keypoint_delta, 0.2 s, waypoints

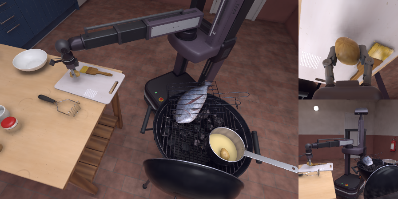R -412 719 698, -1 100 0, -23 0 97, 37. Camera 849, 5 81 59, 100 -6 0

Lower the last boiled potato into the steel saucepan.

R500452500499500504500500495
